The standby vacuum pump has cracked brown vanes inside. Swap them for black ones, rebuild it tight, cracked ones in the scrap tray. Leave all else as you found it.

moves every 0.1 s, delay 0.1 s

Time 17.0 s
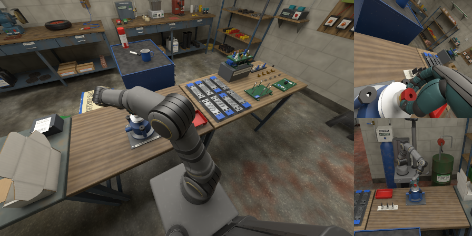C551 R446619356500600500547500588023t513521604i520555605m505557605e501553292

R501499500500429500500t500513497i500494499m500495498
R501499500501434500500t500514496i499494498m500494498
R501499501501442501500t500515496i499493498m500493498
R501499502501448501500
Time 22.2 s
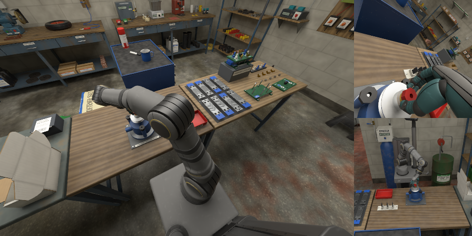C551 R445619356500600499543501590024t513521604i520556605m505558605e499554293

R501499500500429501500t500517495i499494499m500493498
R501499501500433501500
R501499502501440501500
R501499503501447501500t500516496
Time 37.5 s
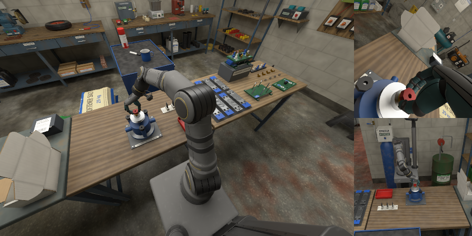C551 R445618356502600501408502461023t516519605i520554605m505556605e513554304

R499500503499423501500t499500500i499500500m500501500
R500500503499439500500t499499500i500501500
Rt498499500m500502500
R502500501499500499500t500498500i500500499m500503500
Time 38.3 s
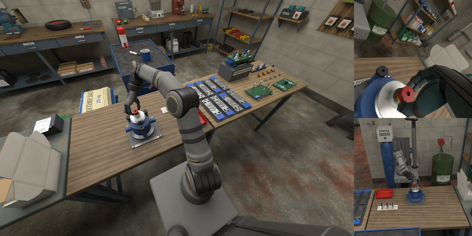C551 R445619356501600500434501425035t515515605i520561605m506562605e507566318

R501499501500578500500i500502500
R503500502500578501500
R503500501500577501500
R502500501501571501500
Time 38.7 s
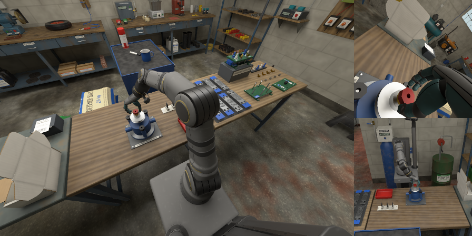C551 R445619356502600499400502502038t513514605i520565605m506564605e514552300

R501499501501563501500
R500499501501555501500
R499499501501551501500
R498499501501550501500
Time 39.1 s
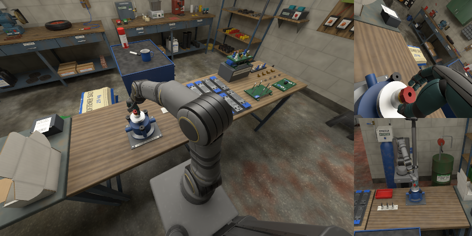C551 R446619356502600499425502567038t513514605i520565605m506564605e516547286

R498498501501550501500
R499498502501553501500
R500498503502562500500
R501498503502570500500t500505500i500497500m500497500
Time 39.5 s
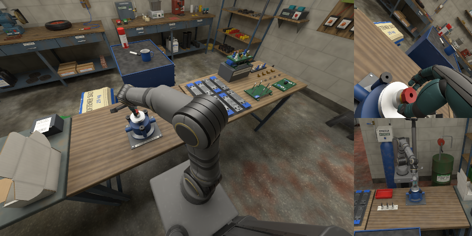C551 R445619356501600498465502594038t513514605i520565605m506564605e514547285

R501498503502576500500t500506500i500495500m500496500
R501499501502571500500m500496500
R501500500502550499500t499505500i500496500m500496500
R501500500501527499500t500500499i500496500m500496500
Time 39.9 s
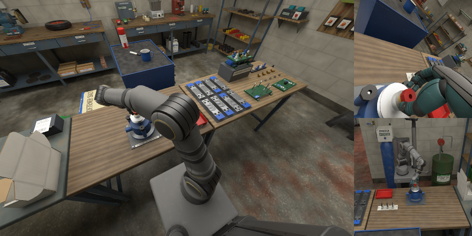C551 R446619356499600499550501587030t513518605i520561605m506561605e502552291

Ri500496500m500496500
Rt500499500i500496500m500501500
Ri500496500
R500500500500499500500i500496500
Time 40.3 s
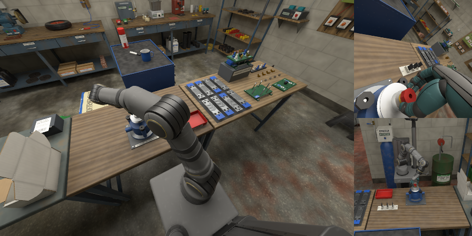C551 R446619356500600500563500578028t512517604i520556605m506559605e497555294

R500500500500482500500t500502500i500499500m500499500
R500500501500458500500t501507499i499498499m500496499
R501499500499438501500t501508498i499497499m500495499
R501499500499427500500
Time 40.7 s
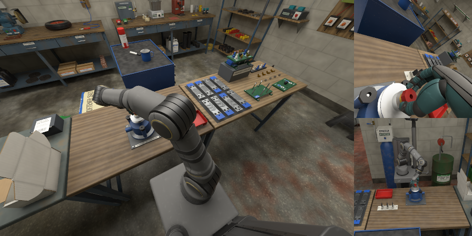C551 R445619356500600500541500591025t513519605i520555605m506558605e500553292

R502499500500429500500t499508498i500497499
R502499500501436501500t498509498i500496499m500497499
R502499501501444501500t497510498i500495499m500496499
R502499502501448501500t497511497i499494498m499495498
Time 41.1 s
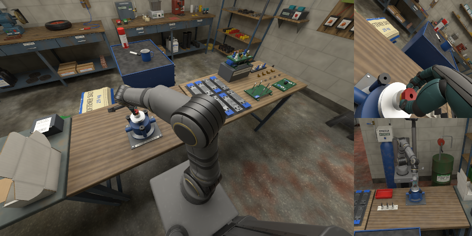C551 R445619356501600498466502594022t515521604i520554605m506557605e513548285

R502499503501450501500t498513497m499494498
R502499504501451501500i499494498
R501498504501447501500t497514496i499492498m500492498
R501498504500439502500
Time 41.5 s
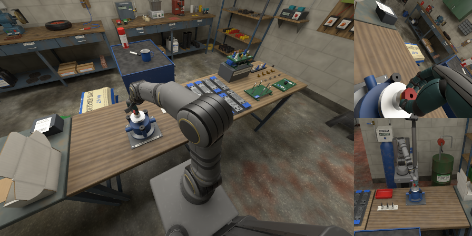C551 R446619356502600499421502561021t515522604i520554605m505557604e516547286

R500498504500431502500
R500498504500426503500
R500498504500423503500
R500498504499421502500
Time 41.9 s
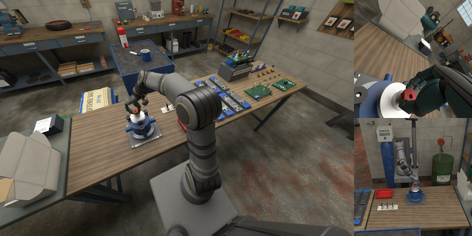C551 R445619355502600500401502490021t515520604i520553605m505555605e514551297

R500499504499421501500t497510498i499497499m500497499
R499499504499421501500t499502500i500499500m500499500
R499499504499431501500t499499500i500501500m500501500
R500500503t498499500m500502500
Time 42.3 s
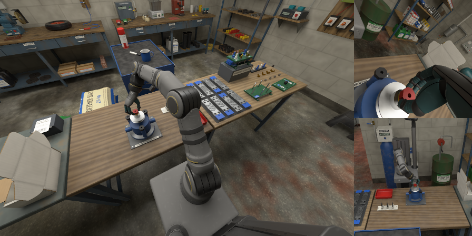C551 R445618356500600501444501417024t517519605i521555605m505556605e507564316

R501500502499487500500t498499499i499500499m500503499
R502500501500519500500t499498500i499500499m500503500
R501499501500543500500t499494500i499506499m500506500
R501499500500559500500t498496500i499508500m500506501
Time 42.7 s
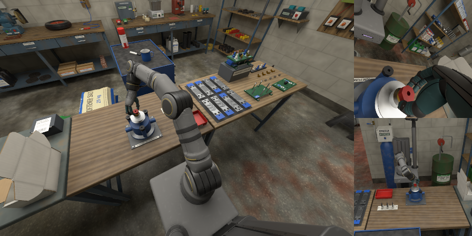C551 R445619356500600501455501411029t515517604i520558605m505559604e502571321

R501499500499566500500
R501499500499569500500t498499500i500503500
R502500501500570500500m500501500
R502500501500570500500i500499500
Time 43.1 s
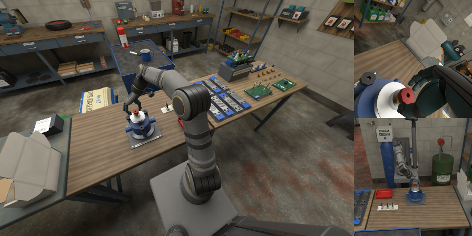C551 R445618356501600500407501463038t513514604i520565605m505564605e512557309

R502500501501568501500
R502500501501565501500
R501500501501561501500
R500499501500557501500
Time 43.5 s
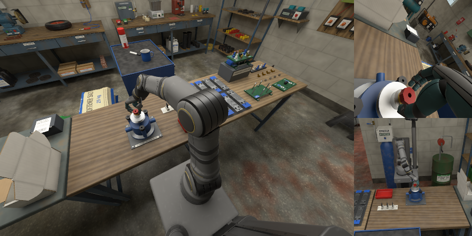C551 R446619356502600499407502537039t513513604i520565605m505564605e516549292

R499498501500553501500
R499498501501551501500
R499498501501554501500
R499499502502558501500
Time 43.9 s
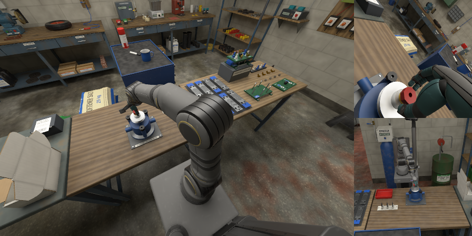C551 R446619356501600498445502583038t513513604i520564605m505564605e516547284

R500498503502563500500
R500498504502566500500t500502500i500499500m500499500
R501498503502569500500t500505500i500496500m500495500
R501499502502569500500
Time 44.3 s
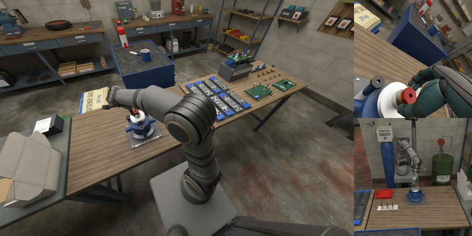C551 R445619356500600498511502599037t513514604i520564605m505564605e509549287

R501499500502553499500t500505500i500496500m500495500
R500500500501531499500t500504500i500496500m500495500
R501500500t500498500i500496500m500495500
R501500500500504500500i500496500m501500500
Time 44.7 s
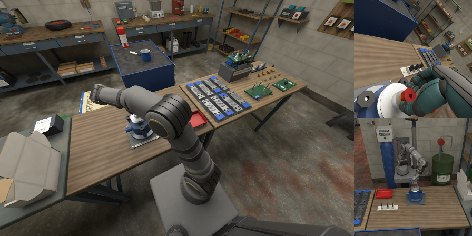C551 R446618356500600500560500580028t513519604i520560605m505559605e498555293

Ri500496500m500501500
Ri500496500
Rt500501500i500501500m499499500
Rt500508499i500498499m500496499
Rt501514498i499495499m500493498
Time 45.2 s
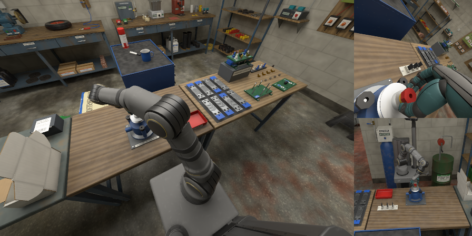C551 R446619356500600500563500578028t513517604i520556605m505559606e497555294

Rt501516496i499492498m500491497
R501499501500495500500
R501499501500474500500t501514496i499491498m499490497
R501499501500451500500i499492498
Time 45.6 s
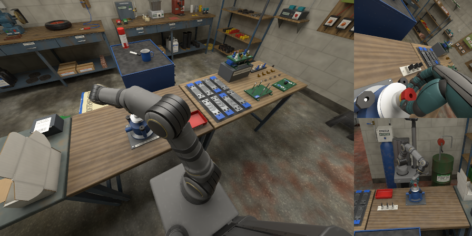C551 R446619356500600500560500580022t513521604i520555605m505557605e497555294

R501499500500434500500
R501500500500428500500t500515496m500492497
R501500500500432500500
R501500500500438501500
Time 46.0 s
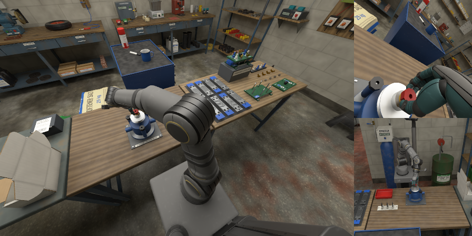C551 R445619356500600499504501600022t514520604i519554605m505556605e509549287

R501500501500444501500
R501499502501448501500
R501499502501450501500
R501499503501449501500
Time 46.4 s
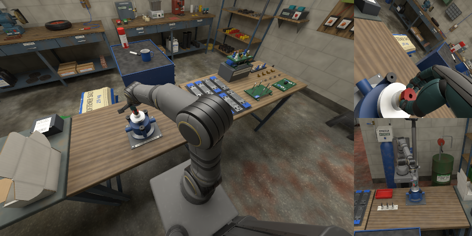C551 R445619356501600499436502577022t514521604i520554605m505556605e516547284

R501500503500443501500
R500499503500437501500t497515496
R500499503499430502500
R500499503499426502500
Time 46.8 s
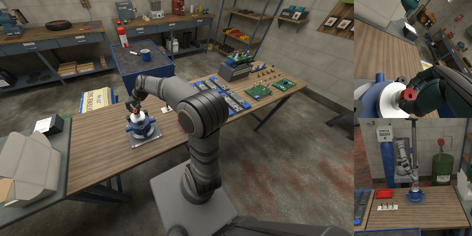C551 R446619356502600500403502524022t515520604i520554605m505555605e516548291

R500499503499424502500
R500499503499426502500
R500498504499445501500t496516496m500494498
R500497503499468501500
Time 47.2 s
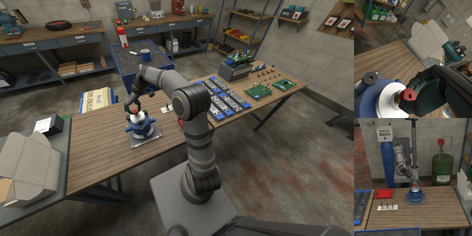C551 R445618356501600501412501453022t515520604i520554605m505555605e511557309

R500497502
hold
hold
hold
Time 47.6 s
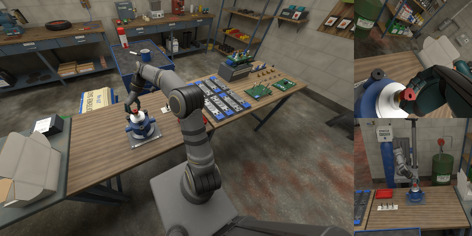C551 R446618356500600500428500430022t514521604i520554605m505556606e509562314

R499499502
hold
hold
R501490502
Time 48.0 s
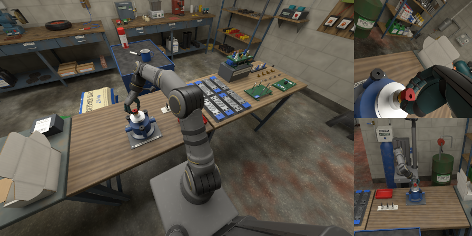C551 R446617356500600500429500430022t513521604i520554605m505557606e509562315

R504483501
R517488499501499502500
R532501496503499504500m500491496
R547518493504498505500
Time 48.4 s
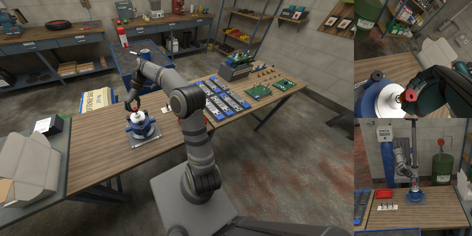C551 R448614356499600501429500430022t510521604i520554605m505557606e510561313

R556531492505498506500
R559541492505498506500
R559547492505498507500
R556552492505498506500t503515496m500491497
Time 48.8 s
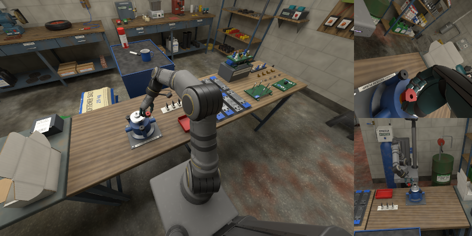C551 R465624354492599507430499428022t510521604i520554605m505557605e518555306

R553555492505498506500
R547558493504498505500
R541559494503498504500
R530555495502499503500
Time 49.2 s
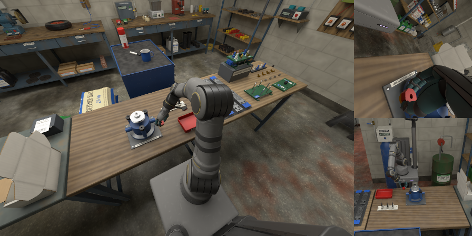C551 R482642352485598512432498427022t511521604i520554605m505557605e524553305

R520548497
R511537498501500501500
R505526500t502511498i499495499m500493498
R502515500t501504499i500498499m500498499
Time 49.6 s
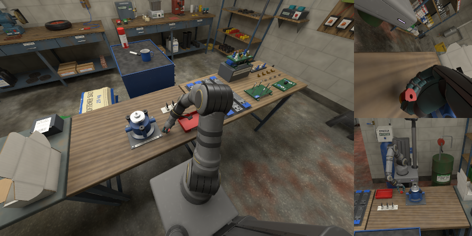C551 R488658350482598513432497426022t511521604i520554605m505557605e528557311

R500508500t500499500i500501500m500501500
Rt500499500i500501500
Rt500499500i500502500m500502500
Rt500498500i500503500m500502500
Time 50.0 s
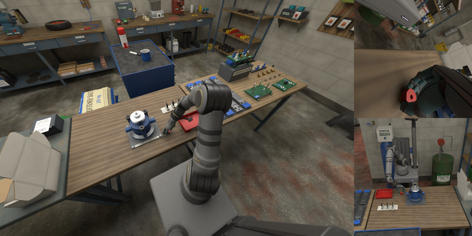C551 R488661350482597513432498426025t511519604i520555605m506558606e528559313

Rt500495500i500508500m500506500
Rt501494500i500508500m500506500
Rt501496500
Rt501499500i500503500
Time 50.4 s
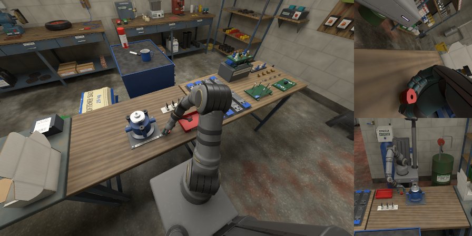C551 R488661350482597513432498426036t511514604i520562605m506564606e528559313

Rt501500500
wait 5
R500500500
hold
hold
R499487500t500495500i500505500m500505500
R498473500500499500500
R490454501499498499500
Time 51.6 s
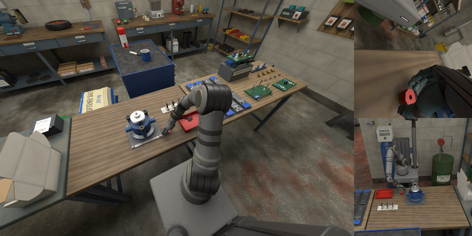C551 R488659350482598513432497426043t512512604i520566605m506567606e528559313

R480442503498495497500i500502500
R466437505497493496500
R456438507496490494500
R446442508496488493500
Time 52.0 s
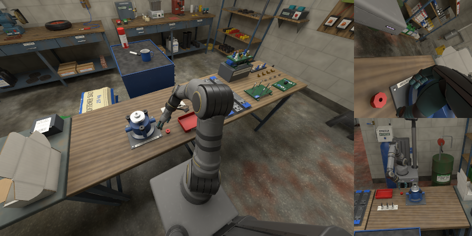C551 R481641351485598510436498423048t512509604i520569605m506570606e525554306

R439447509496487492500
R433455509495486491500
R431464509495485491500
R438481508496487492500
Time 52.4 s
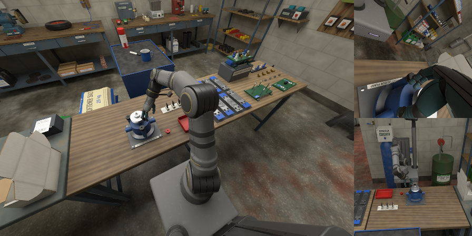C551 R462624354493600504449499414048t512509604i520569605m506570606e518557310

R449497507498489493500
R467509504499493496500
R482513502t500504500i500497500m500497500
R494511501t500506500i500495500m500495500
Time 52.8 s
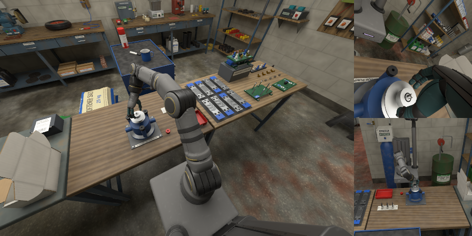C551 R447622355500600500459500409048t512509604i520569605m506570606e505569320

R499507501500500500500i500495500m500495500
R500504501t500505500i500495500m500494500
Rt500504500i500495500m500494500
Rt500504500i500495500m500494500
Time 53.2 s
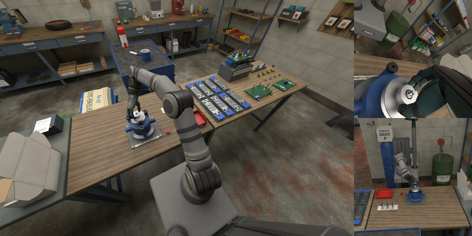C551 R445625356500600500460500409036t513515604i520563605m506563606e503571321

Rt500504500i500495500m500494500
Rt500499500i500501500m500494500
Rt500504500i500498500m500498499
Rt501512498i499495499m500495498
R501499501t502520495i499491498m499493496
R501494500t501515497i499493499m499494498
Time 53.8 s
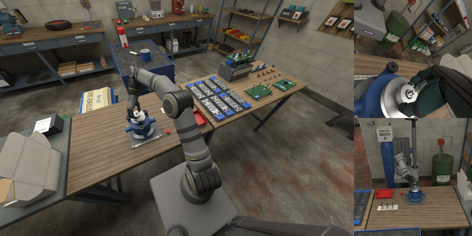C551 R445625356500600500460500409030t513517605i520560605m506558606e503571321

R501486500t501515496i499492498m500492497
R501477500i499491498
R500471500t501516496
R501468500t501517496i499491498m499491497
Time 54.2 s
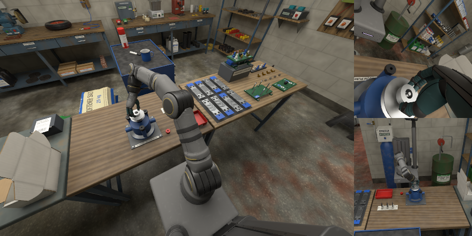C551 R446621356500600500459500409029t513518604i520560605m506558605e503571321

R501471500t502519495i499490498m499490497
R501478500t502521494i499489497
R500487500
hold
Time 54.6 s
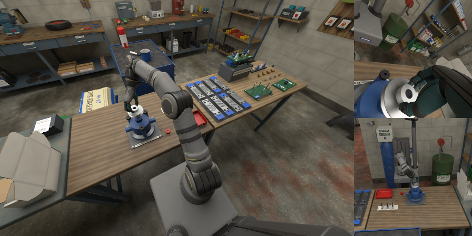C551 R446612356500600500460500409028t513518604i520560605m505558605e502571320

hold
hold
hold
R506491502500505500500
R512484506500513500500
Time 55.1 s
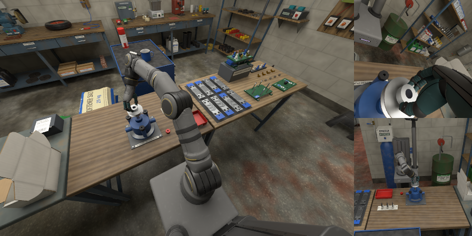C551 R446611356500600500459500409028t513518604i521560605m505558605e502571320

R526486513500530500500
R539496519499545500500
R550511523499557500500
R555525526499563500500
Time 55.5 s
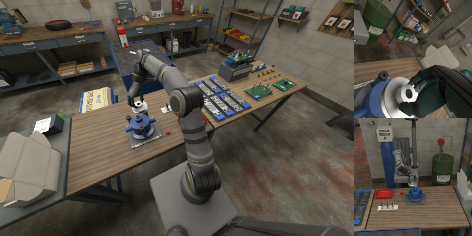C551 R454608360500600500431500428028t513518604i521560605m505558605e510564317

R555538526499564500500
R553548525499561500500
R548557522500554500500
R542563519500547500500
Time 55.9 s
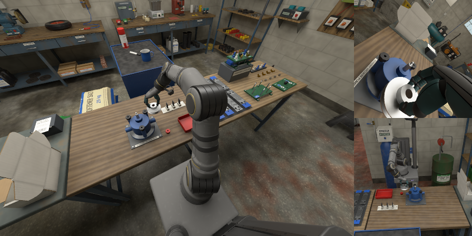C551 R469619367500600499402499481028t513518604i521560605m505558605e521554305

R534568515500538500500
R525569511500529500500
R517564507500519500500
R510554504500511499500e502513522
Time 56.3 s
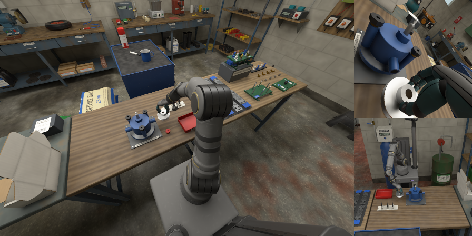C551 R481643373498600499405499532028t513518604i521560605m505558605e524553304

R504541502e500512519
R501529500t501516496i498491498m500492497
R500517500t500505499i499497499m500497499
R500509500t500499500i500501500m500501500
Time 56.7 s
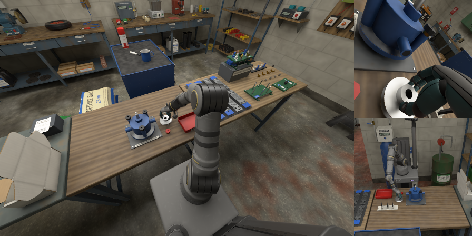C551 R483656374499600498407499538029t512518604i520560605m505558605e525557311

R500503500t500499500
Rt500499500i501502500m500502500
Rt500498500i500503500m500503500
Rt500495500i500506500m500508500
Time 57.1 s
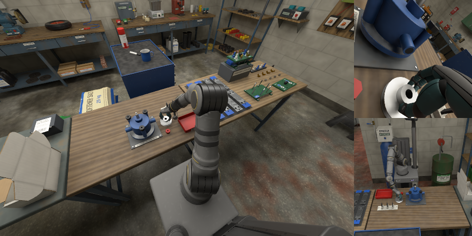C551 R483658374499600499407500538033t512515604i521562605m505560605e525558312

Rt500492500i500507500m500510500
Rt500495500m500507500
Ri500503500
Ri499501500
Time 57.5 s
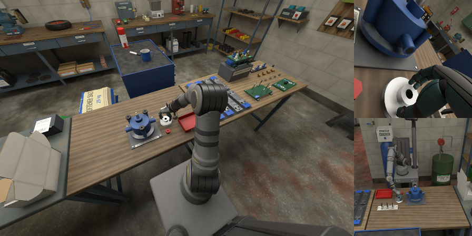C551 R483658374499600499407500538048t512509604i520569605m505569606e525558312

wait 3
R499485500500503501500t501502500m500499500
R496470499500507500500t501510499i500495500m500495499
R487456496500520500500t500503500i500498500m500497500
R478450494500533499500t500507500i500496500m500496499
